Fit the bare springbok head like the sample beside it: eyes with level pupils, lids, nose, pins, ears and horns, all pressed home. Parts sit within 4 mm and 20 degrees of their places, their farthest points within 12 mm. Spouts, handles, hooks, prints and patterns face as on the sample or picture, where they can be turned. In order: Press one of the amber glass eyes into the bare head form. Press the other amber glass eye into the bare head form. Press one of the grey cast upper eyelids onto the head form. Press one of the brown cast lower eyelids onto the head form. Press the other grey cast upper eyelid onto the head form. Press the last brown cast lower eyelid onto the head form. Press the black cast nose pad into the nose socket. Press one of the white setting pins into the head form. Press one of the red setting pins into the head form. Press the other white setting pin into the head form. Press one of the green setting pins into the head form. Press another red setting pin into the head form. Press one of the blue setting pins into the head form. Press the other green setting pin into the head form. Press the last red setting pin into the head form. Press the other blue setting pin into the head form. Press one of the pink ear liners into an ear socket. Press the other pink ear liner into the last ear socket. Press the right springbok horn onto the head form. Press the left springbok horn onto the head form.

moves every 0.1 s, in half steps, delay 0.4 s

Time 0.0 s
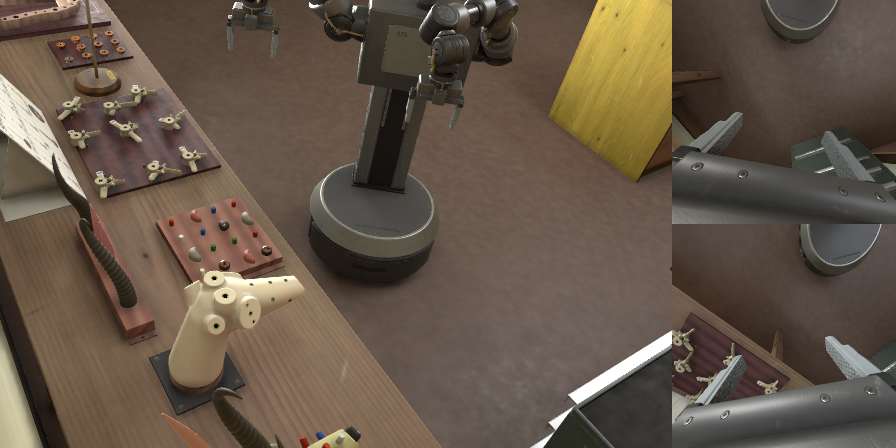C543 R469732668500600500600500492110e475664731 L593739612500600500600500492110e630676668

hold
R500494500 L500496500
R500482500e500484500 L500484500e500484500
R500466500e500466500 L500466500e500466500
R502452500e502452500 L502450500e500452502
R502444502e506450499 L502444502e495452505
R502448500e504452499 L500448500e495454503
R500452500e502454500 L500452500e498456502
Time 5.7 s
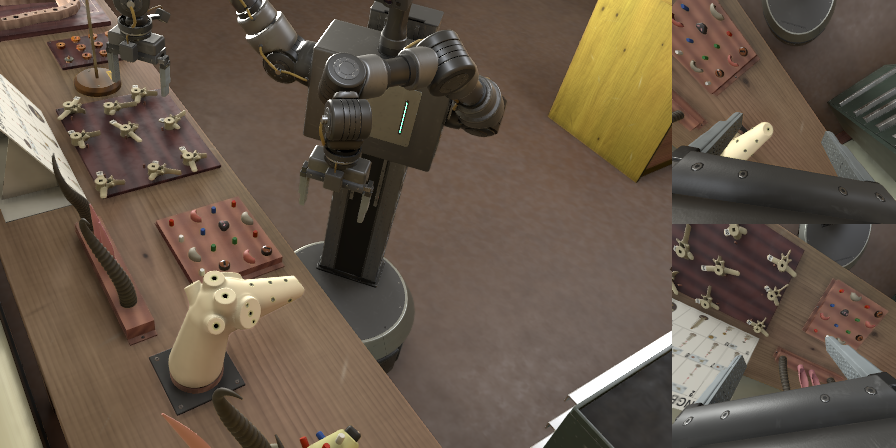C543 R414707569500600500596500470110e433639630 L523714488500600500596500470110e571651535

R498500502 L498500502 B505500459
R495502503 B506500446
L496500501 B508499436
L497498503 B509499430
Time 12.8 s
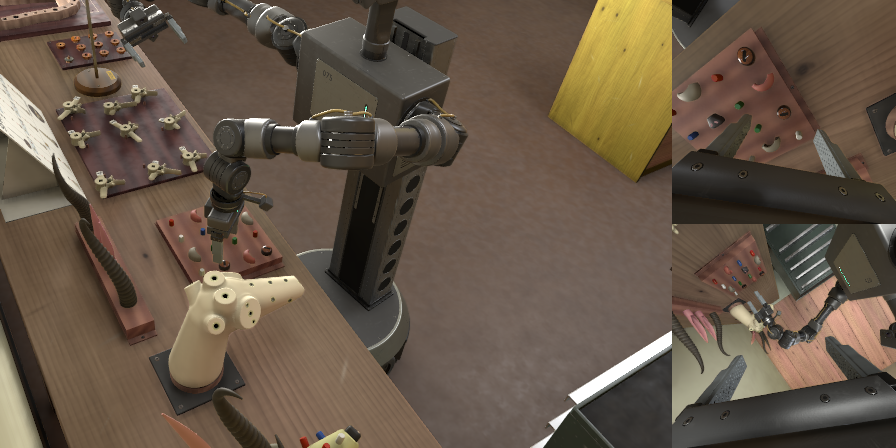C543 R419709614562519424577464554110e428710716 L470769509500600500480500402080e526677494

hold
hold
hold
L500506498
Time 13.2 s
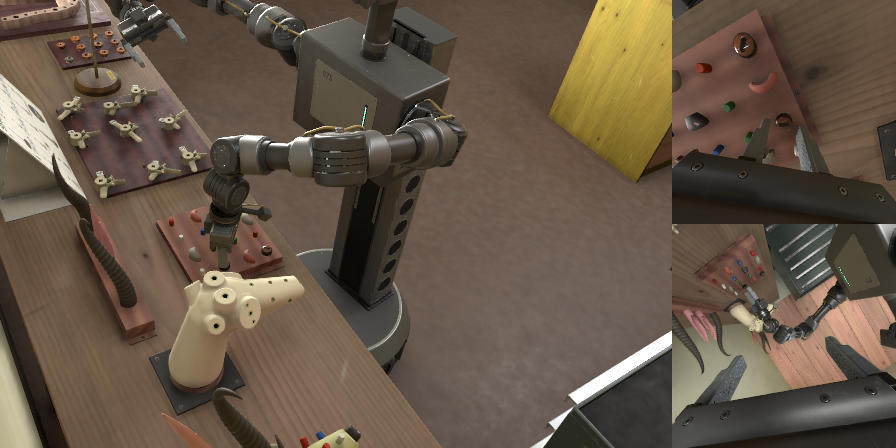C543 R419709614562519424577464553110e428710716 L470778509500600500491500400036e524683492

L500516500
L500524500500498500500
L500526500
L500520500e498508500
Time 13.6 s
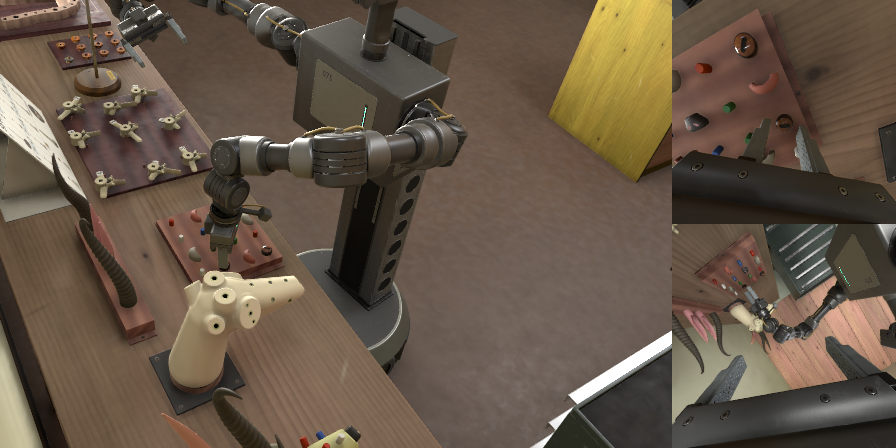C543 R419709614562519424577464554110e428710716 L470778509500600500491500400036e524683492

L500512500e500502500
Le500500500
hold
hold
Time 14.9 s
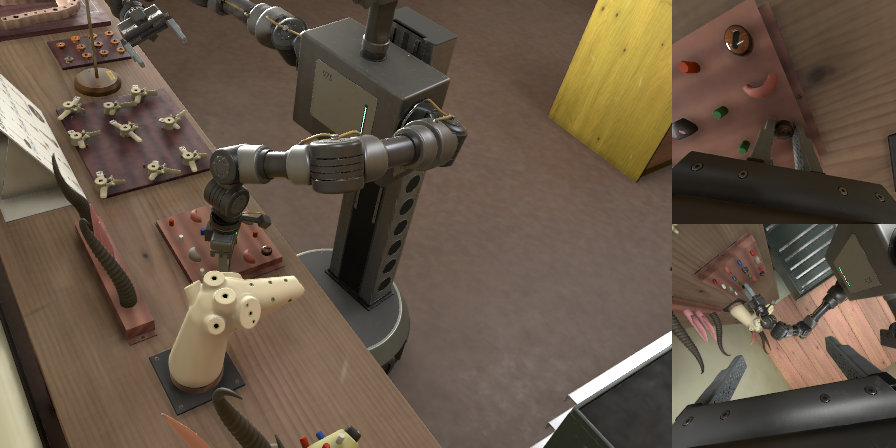C543 R419709614562519424577464554110e428710716 L470783509500600500492500400025e523687492

L514428491509512516500e563454465
L525414481513518523500e596448447
R502498498 L539408470516522528500
L550406460514522528500
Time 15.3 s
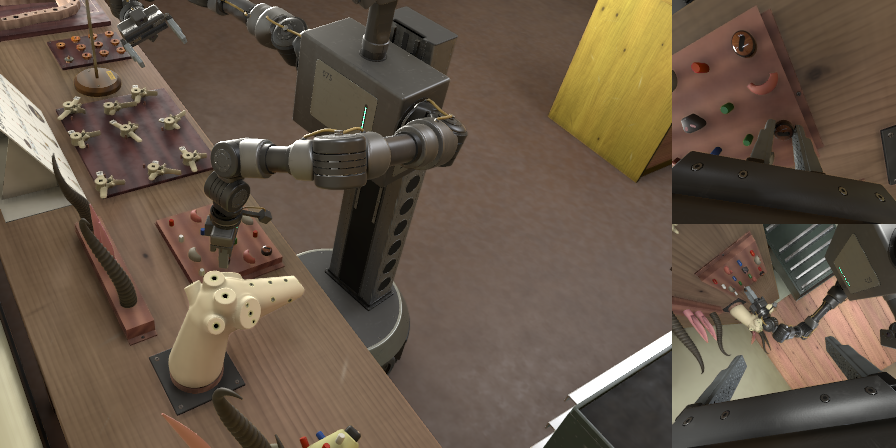C543 R419709614562519424577464554110e428710716 L470778509499600500491500400025e524684492

L554410449513520525500
L554414442511518525500
L555420434511518525500e631488465
L556426431509516525500
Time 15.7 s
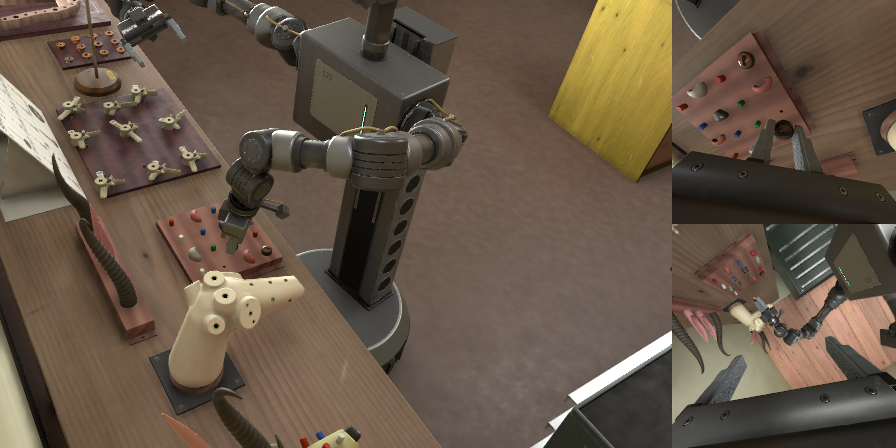C543 R419709614562519424577464554110e428710716 L475761505484598510478506403025e540675483

L554432422508516526500
L552440415507516526500
L547446406506518528500
L544456401506516528500
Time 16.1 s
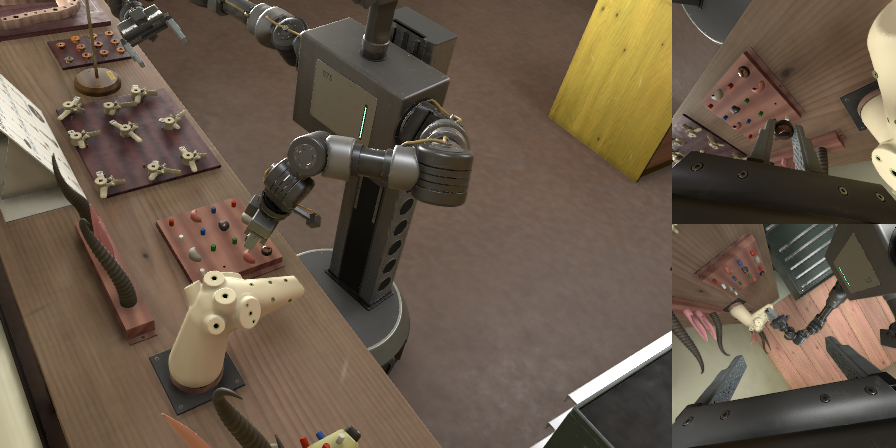C543 R419709614562519424577464554110e428710716 L486744493469593520464508407025e567671473

L537466396506516530500e559522495
L530476392505516532500e540522495
L518490389504516536500e518528492
L508504391504516538500
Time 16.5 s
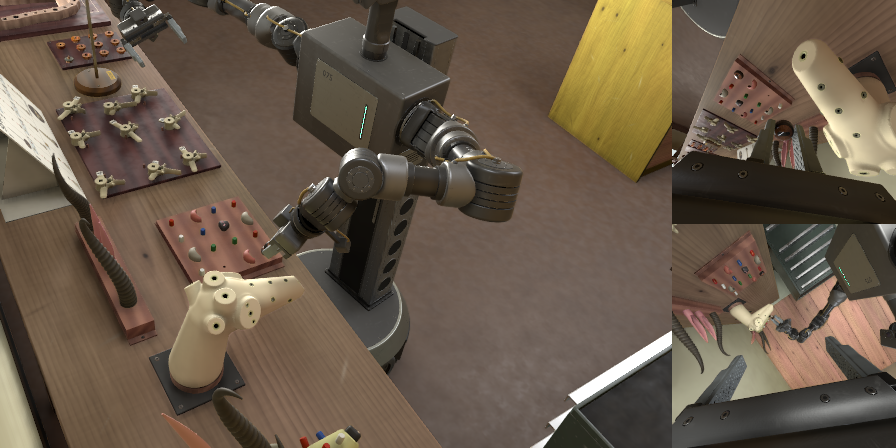C543 R419709614562519424577464554110e428710716 L496733476455584529453505412025e589674470

L496516399504516538500
L484524415502514537500
L473530437500512539500
L469530456500510537500
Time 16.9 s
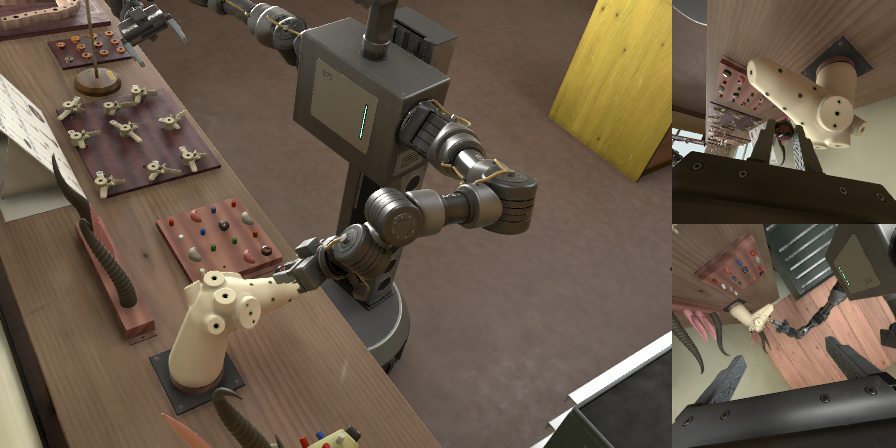C543 R419709614562519424577464553110e428710716 L502729455441571538443496418025e598679468

L472526479501508531500
L477520495501506523500
L485510503501504515500
L491504502500502508500
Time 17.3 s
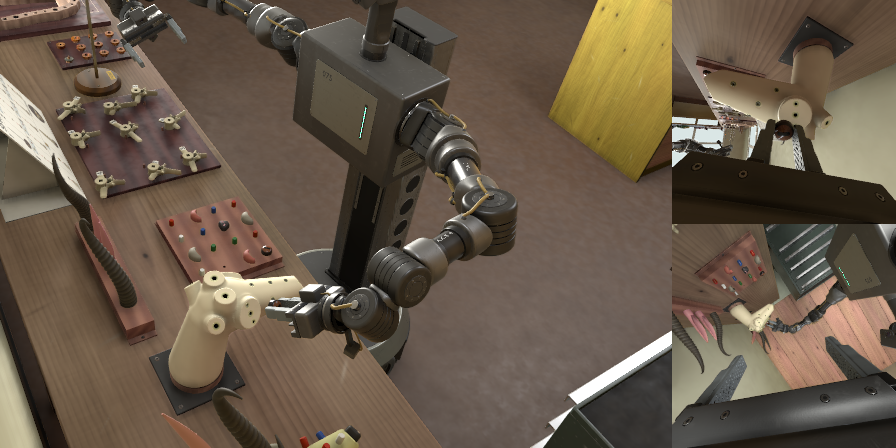C543 R419709614562519424577464553110e428710716 L498733439429554545438482424025e592689465

L498500502
hold
hold
L491502504505496495500
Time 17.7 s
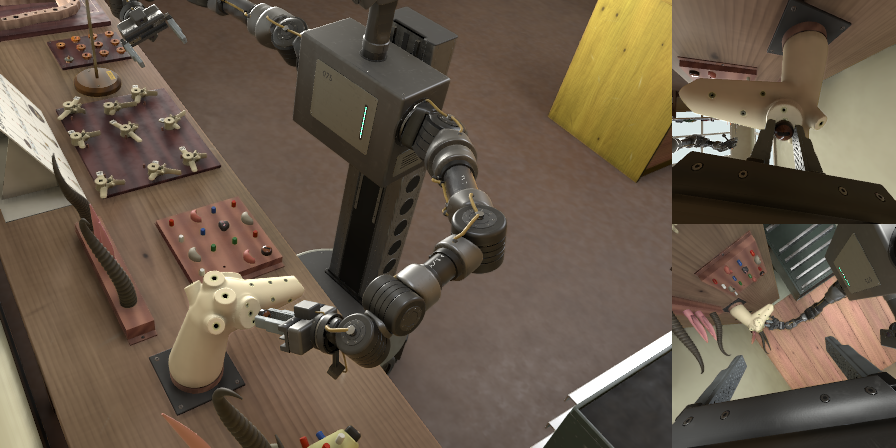C543 R419709614562519424577464553110e428710716 L495737437424543549438473426025e590698463

L481506510510494492500
L481508512
L486506509505498497500
L488508508
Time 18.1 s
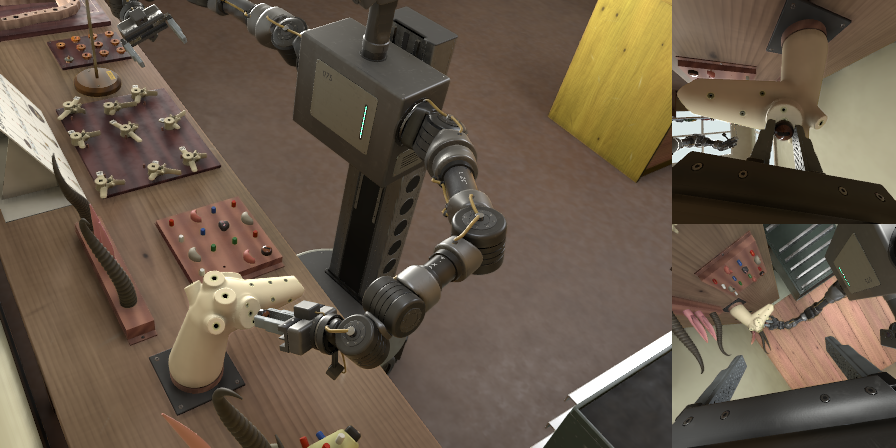C543 R419709614562519424577464554110e428710716 L494737438424542549438473426025e590699463

L485508511500500500500
L480510516
L482510518500502500500
L481512522
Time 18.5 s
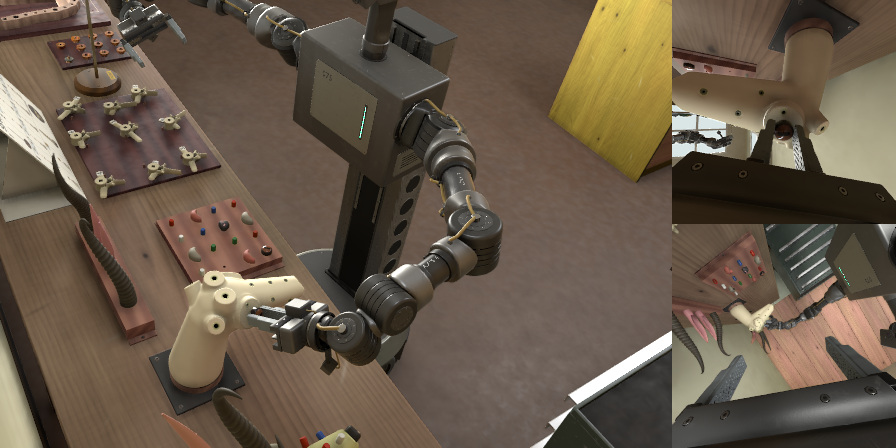C543 R419709614562519424577464554110e428710716 L491738439424543549439479423025e588700463

L478514526500504498500
R495502505 L476514527
R492504507 L476514527
R492504507
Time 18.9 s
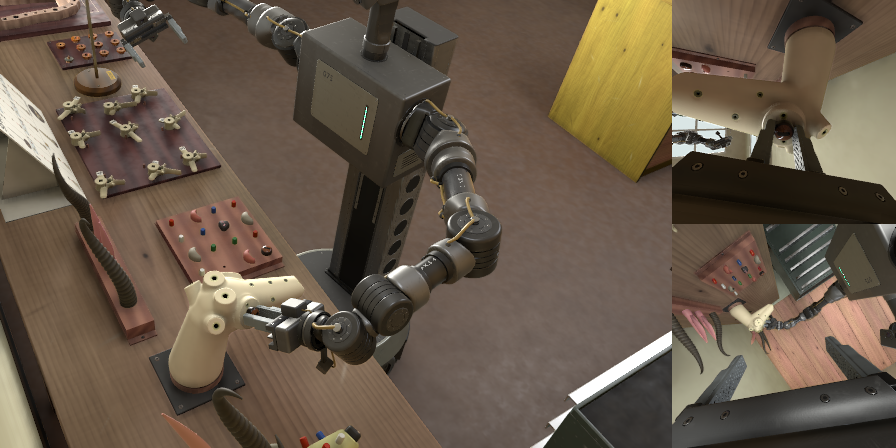C543 R419709613562519424577465554110e428710716 L489739440424543548439479423025e587701463

L475514529
hold
hold
L487506513500502498500
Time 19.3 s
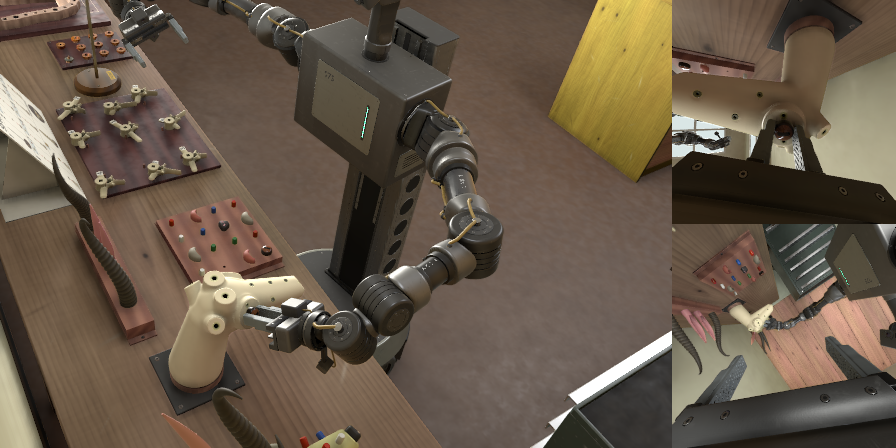C543 R420708613562519424577465554110e428710715 L489739441423543548440479423025e588701463

L498500502500500500500
L500498500
R496500499 L500498500
hold
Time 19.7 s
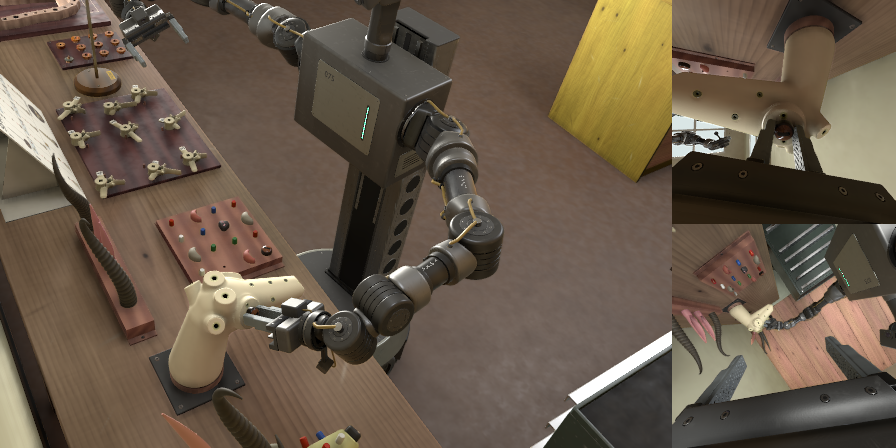C543 R420708613562519424577465554110e428710716 L489739441423543548440479423025e588701462

R499500496 L500498500500500500500
R498502498 L502498500
L502498498
L502498498500500500510
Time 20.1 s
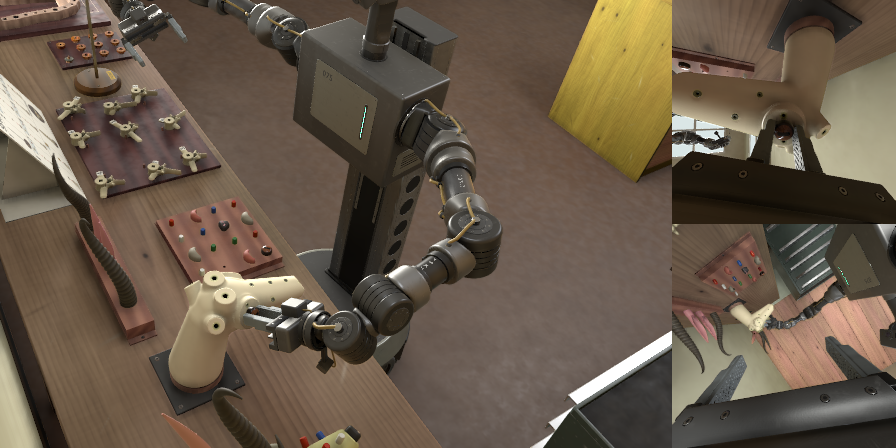C543 R419709614562519424577464553110e429710716 L489739440423543548440479423025e588702462

L502498498500500500509
hold
R502500502
R502500502499498504500 L502498498
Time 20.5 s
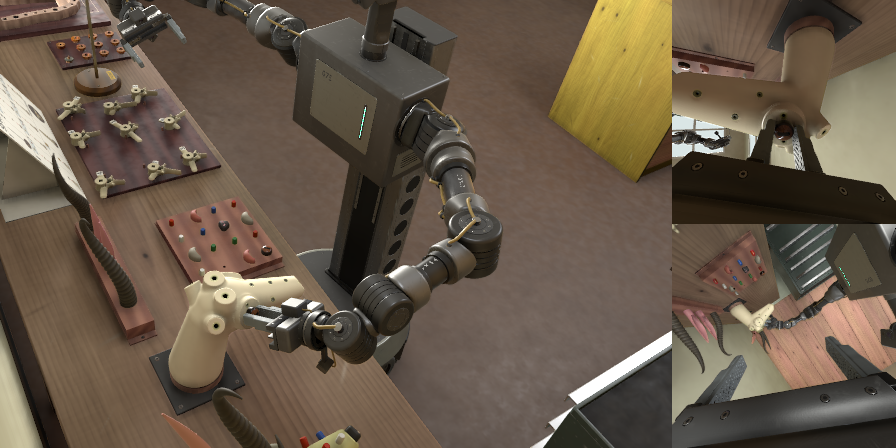C543 R418709614562519424577464553110e428711716 L489739440423543548440479423025e589702462

R502500500501496513500 L509494496
R508502492503494521500 L523486487497498497500
R519504480504490529500 L540478476492494492500
R531508464504486536460 L557468472485488486500
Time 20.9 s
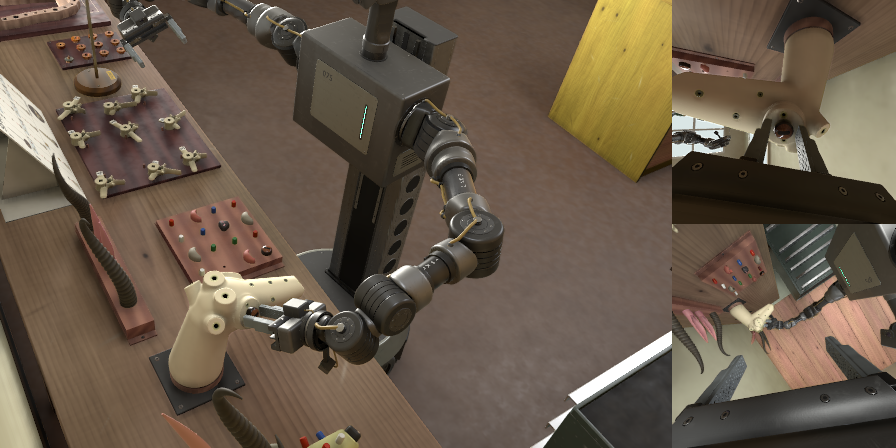C543 R419709613562519424577464554110e428710715 L490739440423543547440479423034e589701462

R541512452505484540460 L574462473480482481500
R552518440507484541460e456496429 L583462477476480478500
R561522429508482539460e458490423 L592468481475480476500
R567528421506482536460e460484422 L595480486475480474500e576452529
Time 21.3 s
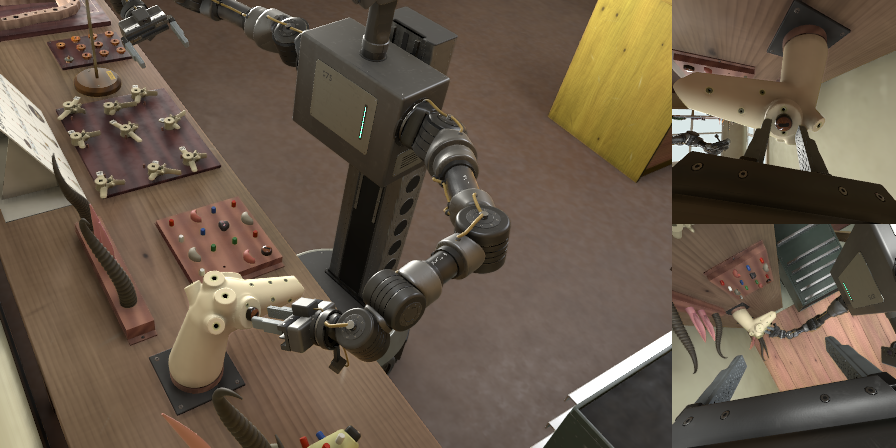C543 R421710611562530427578476557110e423713710 L495736437423547544442478422034e591698463

R570534415507482534463e461484409 L594496490475480474500e576472527
R572536414505480532500e464480404 L592508494475480476500e573490522
R572540416506480528500e466478396 L591524496475480476500
R572542416507480526500e472476387 L584534498475480476500
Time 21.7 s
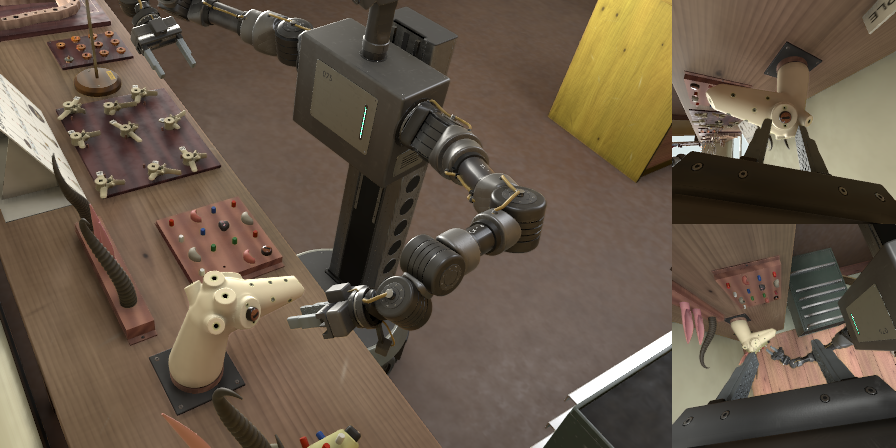C543 R431713599560549436575494566067e414713696 L512729433427563525449473418034e605688467

R572546416507482526500e480468385 L576542500475480476500e554528514
R570550415505482526500e486470378 L564546500475480476500e539530511
R568550417505480524500e496472372 L549542499477480476500e525522506
R567552419505480522500e503470374 L533532499480482479500
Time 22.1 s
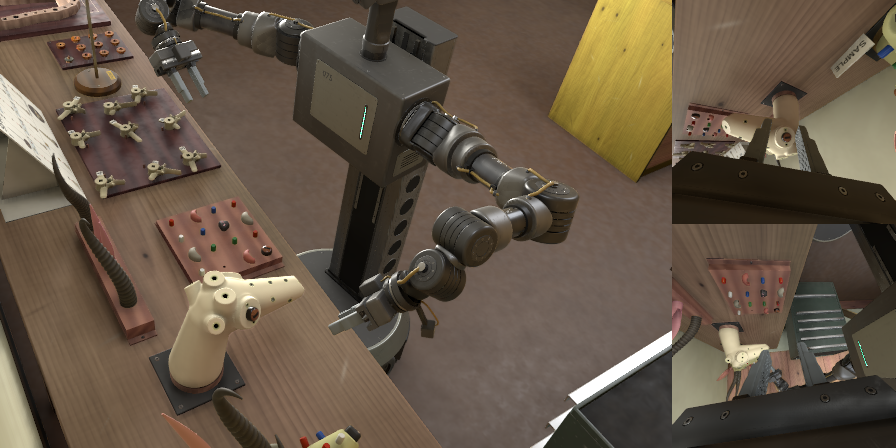C543 R446721582555564446566506575037e407709677 L530731432436577503456466417034e620685472

R567556419507480522500e513468368 L518518500485486484500
R565560420507480522500 L508508500490492490500
R564562422507478522500e534476366 L504502501493496494500
R564564424508478520500e542474374
